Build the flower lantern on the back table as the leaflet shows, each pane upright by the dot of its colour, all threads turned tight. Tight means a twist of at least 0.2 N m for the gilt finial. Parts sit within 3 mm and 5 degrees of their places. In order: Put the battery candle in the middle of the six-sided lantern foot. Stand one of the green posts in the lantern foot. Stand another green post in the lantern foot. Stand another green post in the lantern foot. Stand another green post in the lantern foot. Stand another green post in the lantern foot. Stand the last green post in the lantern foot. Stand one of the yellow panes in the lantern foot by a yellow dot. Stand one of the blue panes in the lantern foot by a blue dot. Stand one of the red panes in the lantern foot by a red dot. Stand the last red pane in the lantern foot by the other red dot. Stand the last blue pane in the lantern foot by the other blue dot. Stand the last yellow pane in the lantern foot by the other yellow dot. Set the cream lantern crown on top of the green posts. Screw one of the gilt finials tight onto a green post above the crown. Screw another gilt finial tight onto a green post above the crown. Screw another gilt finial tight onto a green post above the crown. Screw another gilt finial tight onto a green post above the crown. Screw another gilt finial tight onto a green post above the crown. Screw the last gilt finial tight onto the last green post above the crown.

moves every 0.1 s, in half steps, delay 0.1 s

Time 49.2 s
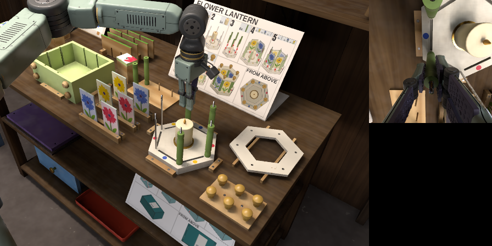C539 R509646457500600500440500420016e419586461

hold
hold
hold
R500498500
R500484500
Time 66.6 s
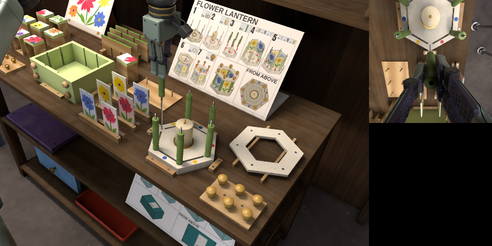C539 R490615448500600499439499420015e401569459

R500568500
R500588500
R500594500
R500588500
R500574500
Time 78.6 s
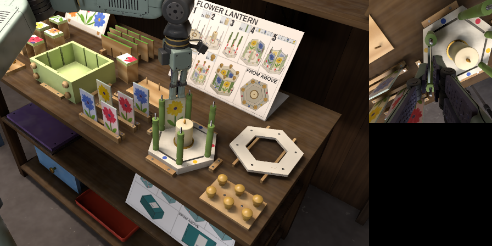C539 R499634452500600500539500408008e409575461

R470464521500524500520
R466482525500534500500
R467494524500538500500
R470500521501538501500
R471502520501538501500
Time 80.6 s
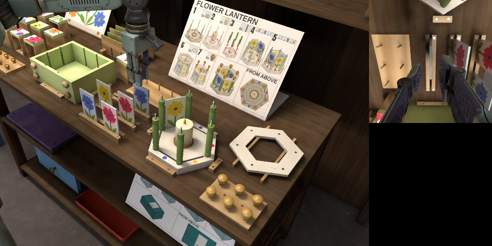C539 R472636471500600500439500421028e382584463

hold
R500514500
R500528500499500501500e497522503
R500546500
R500556500
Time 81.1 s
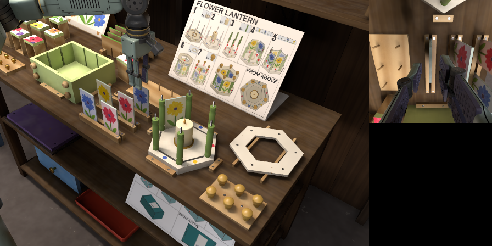C539 R472640471500600500439500421028e382586463

R500550500
R499538499
R499520499
hold
hold
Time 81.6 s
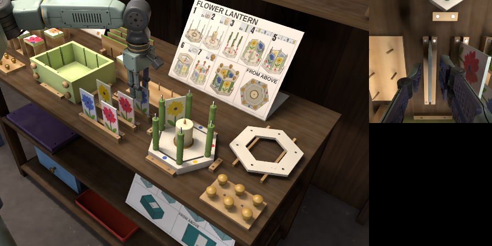C539 R472650471500600500439500421028e382592463

R500500500500500500472
hold
hold
hold
hold
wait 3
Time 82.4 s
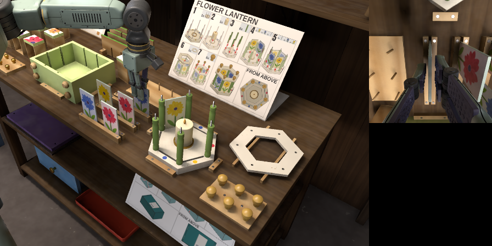C539 R472650471500600500439500421009e382592463

hold
hold
hold
hold
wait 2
R500482500
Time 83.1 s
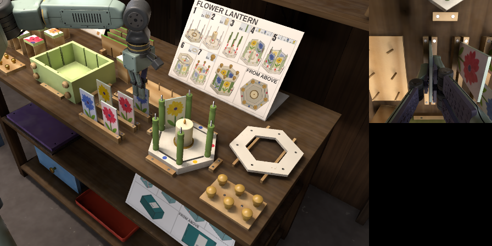C539 R472650471500600500439500421003e382592463

R500460500
R500428500
R500406500
R500392500
R503388500
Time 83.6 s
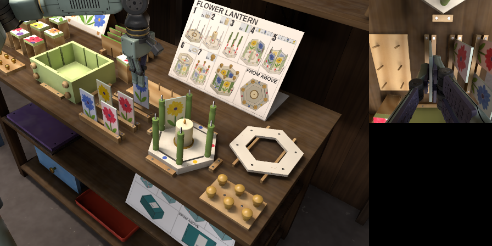C539 R472636471500600500439500421003e382585463

R514388494
R529396486
R557422474
R583452463
R601478455
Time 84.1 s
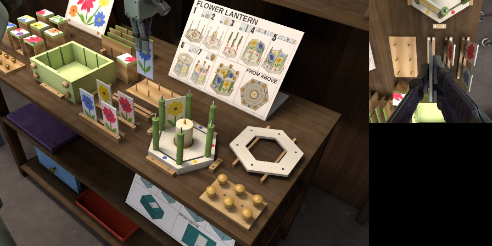C539 R478608468500600499439499421003e391571460

R607494452
R605500450
R605504450
R599512455
R583522463
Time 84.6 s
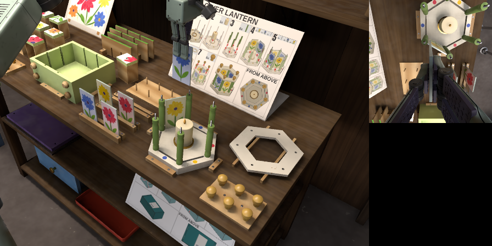C539 R506606455499600499439499421003e419567456

R554532477
R522538491
R503528500
hold
hold
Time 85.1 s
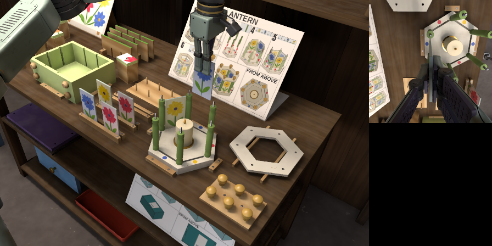C539 R517613450499600500439500420003e429570453

hold
R500512500
R500524500
R500538500
R500550500500498500500
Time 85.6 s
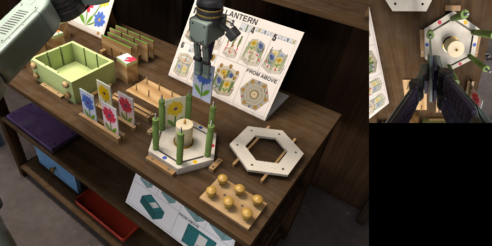C539 R518616450500600500439500421003e429572454

R500566500
R499576501
R499578501
R500576500
R500560500
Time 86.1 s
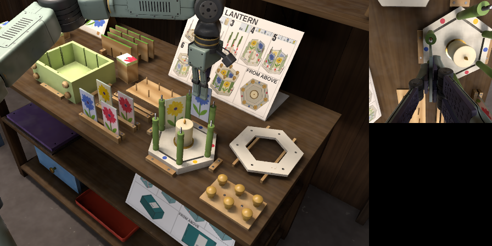C539 R517635450499600500440499420003e428580457

R500542500
R500530500
R500522500
R500512500
hold
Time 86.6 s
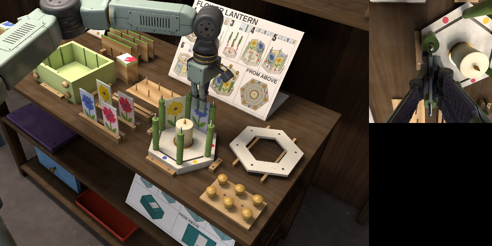C539 R517644450500600500440499420003e428585458

hold
hold
R500506500
R500512500500500500510
R500510500500500500503
hold
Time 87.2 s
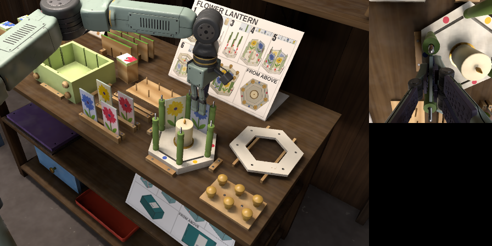C539 R517646450500600500440500420005e428586458

hold
R500498500
R500490500
R500482500
R500478500
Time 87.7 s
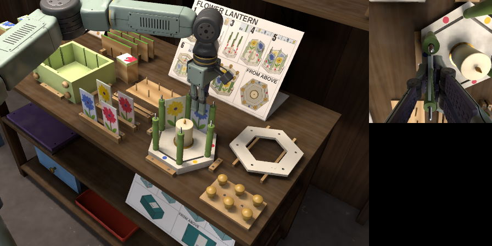C539 R517645450500600500440500420008e428586458

R500476500
R500474500
R500474500e504494498
R500474500
R500472500
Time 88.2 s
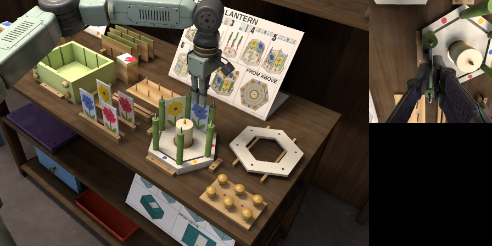C539 R517638450500600500440500420008e428583458

R497458500
R489446500
R456450506
R420464513500500500520
R397484517
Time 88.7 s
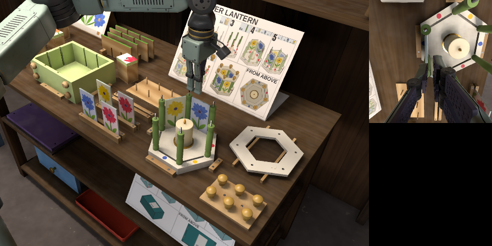C539 R511627451500600500440500420008e424578458

R392496517
R390504516
R387504516
R387504516
R390506516
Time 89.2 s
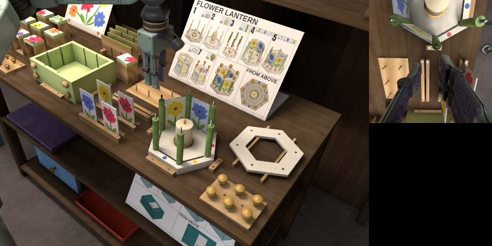C539 R483626455501600500440501420028e396577462

R400522514
R418538512
R449546508
R479540502
R496524499
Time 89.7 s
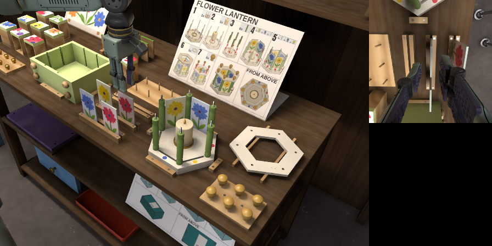C539 R463633458500600500440500420028e373581460

R500508500
hold
hold
R500512503501502499500e499514501
R500528503
R499548501
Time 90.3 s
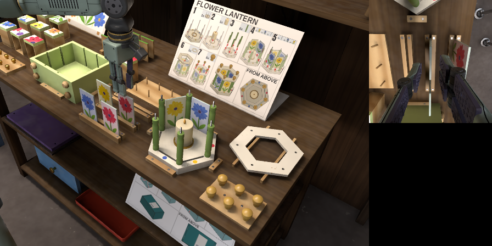C539 R462636458500600500439500420028e372584460

R500556500
R500552500
R500536500
R499518501
R499506501
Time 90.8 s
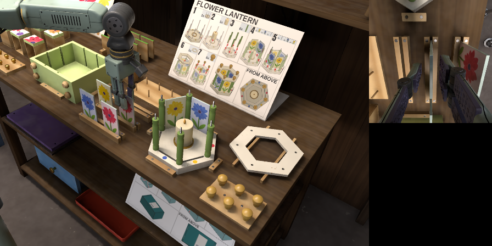C539 R462648458500600500439500421028e371590461

hold
R501500499500500500472
hold
R500500500
hold
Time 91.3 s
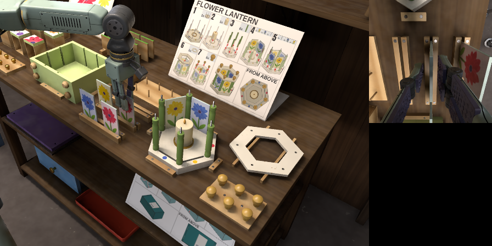C539 R462650458500600500439500421022e371590461

hold
hold
hold
hold
hold
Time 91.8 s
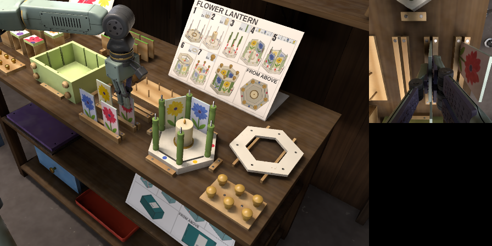C539 R462650459500600500439500421003e371590461

hold
R500484500
R500464500
R500436500
R500414500
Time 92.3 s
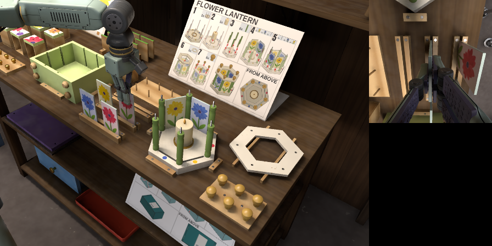C539 R462645458500600500439501421003e371589461

R500398500
R501394499
R506392497
R515398492499502501500
R540416483500512503500
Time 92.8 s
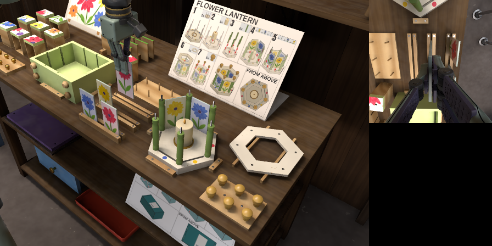C539 R463617458501600500439501421003e373575458

R565438473501522501500
R578466468500532500500
R577488470500536500500
R572498471500536500500
R572500471501538499500
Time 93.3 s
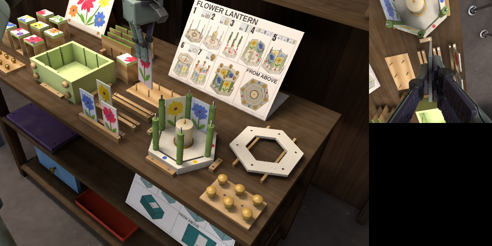C539 R480606451499600500421500438003e391568459

R568500473500538497500
R565502473499538499500
R565502473500538500500
R565500473501538499500
R565500473501538499500
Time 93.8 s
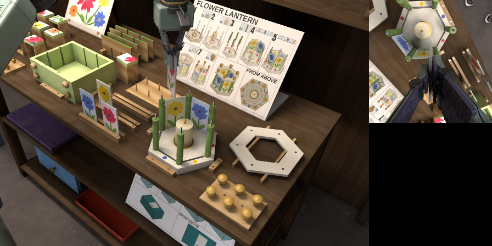C539 R498606444499600500405499469003e411569458

R567500472501536499500
R574500470500538500500
R575502469500538500500
R574512470500534497500
R568522473500526497500
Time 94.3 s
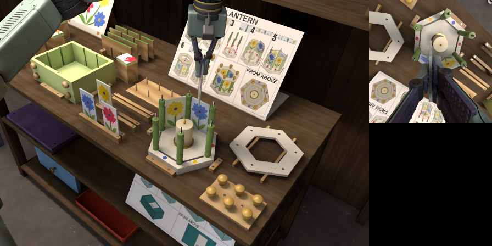C539 R517606436499600500400499503003e430570453

R545532484501514499500
R517534494501504499500
R501522499
hold
R500500500
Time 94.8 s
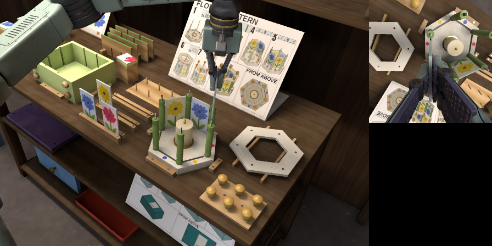C539 R525613433500600501401500512003e439574450

hold
R500502500
R500510500499502499500
R499522501
R499538501
R499552501
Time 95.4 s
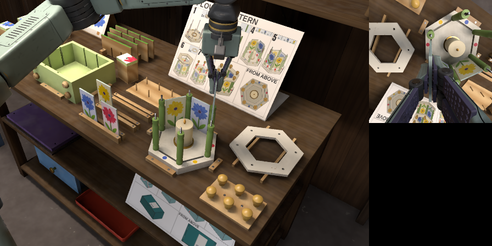C539 R525616433501600500401501513003e438575451

R500566500
R500576500
R500578500
R500574500
R499560501
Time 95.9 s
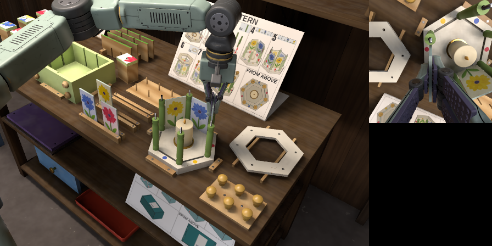C539 R525635433500600500401500513003e437584454

R500544500
R500528500
R500520500
hold
hold
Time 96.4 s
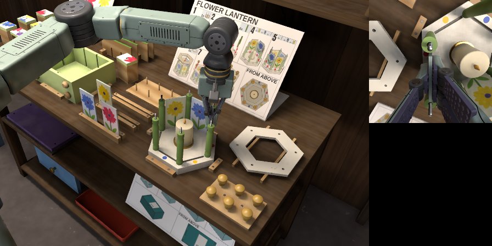C539 R525644433501600500401501513003e437589455

hold
R500500500
R500502500
R500508500
R500512500499500501510
R500510500499500501503
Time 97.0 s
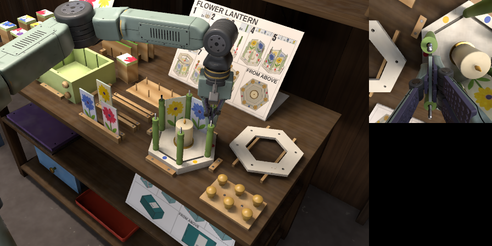C539 R525645433501600500401501513004e436590455

R500504500500500500500
hold
R500498500
R500490500
R500480500
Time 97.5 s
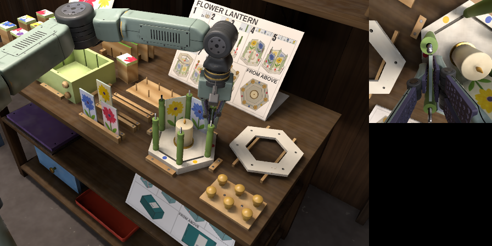C539 R525646433500600500401500513008e437590455

R500476500
R500476500
R500476500
R500474500e501496499
R500474500
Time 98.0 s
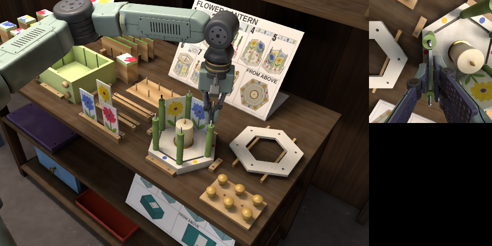C539 R525640433500600500401500513008e437587454

R500472500
R497458500
R489446500500498500500
R455452508500486500500
R424466514500474500520
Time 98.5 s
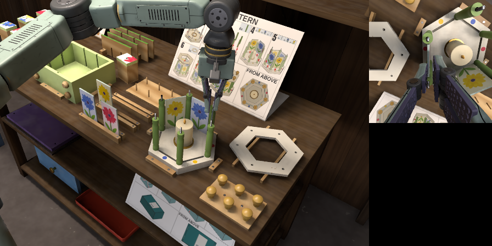C539 R523629433501600500401501511008e436583454

R412484516500468500500
R411496514499464501500
R414502513499462501500
R419502515499462501500
R420502513500460503500
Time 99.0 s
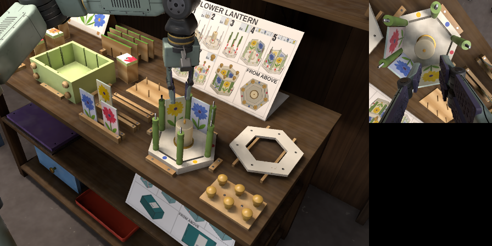C539 R500626437501600500402501480028e415580461

R423502513500460503500
R423502513499462501500
R423502513499462501500
R423502513499462501500
R420502513499462501500
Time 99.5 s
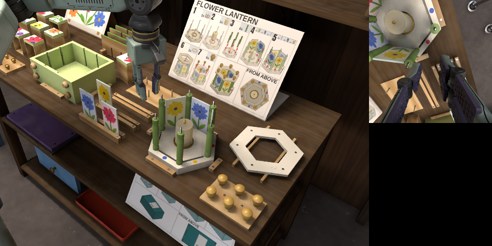C539 R479626441501600500415501447028e394578462

R414502513499462501500
R413504515500464503500
R416520515500468503500
R427536512499476501500e420530484
R455542508499488501500e451530491
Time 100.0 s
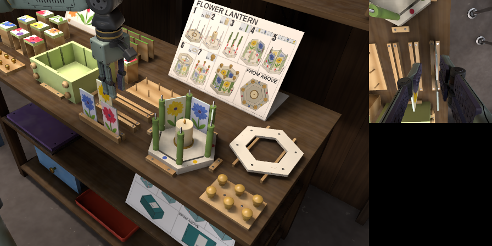C539 R457629445500600500436501423028e370579458

R480540504
R494524500
R499508499500500500500
R500500500
hold
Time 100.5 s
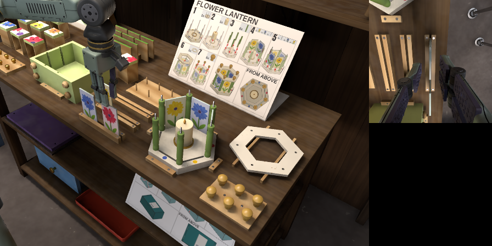C539 R452636445500600500439500421028e363584457

hold
hold
R499514501
R500528503
R500546503
R500556500
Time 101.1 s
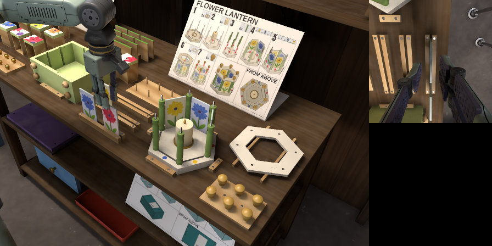C539 R452640446500600500439500421028e363585457

R499552499
R500536500
R500518500
R500506500
hold
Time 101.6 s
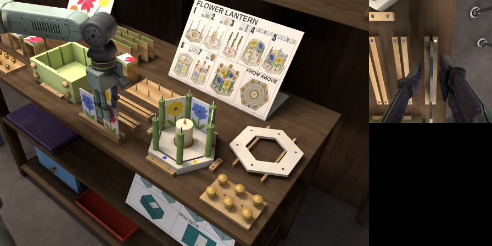C539 R452650446500600500439500421028e363590458

R500500500500500500472
hold
hold
hold
hold
hold
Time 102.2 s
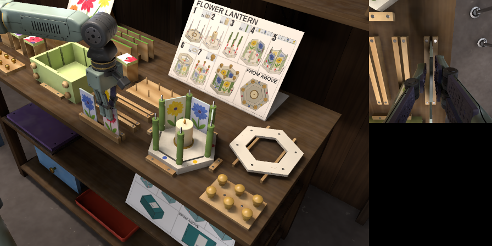C539 R452650446500600500439500421009e363590458

hold
hold
hold
hold
R500482500
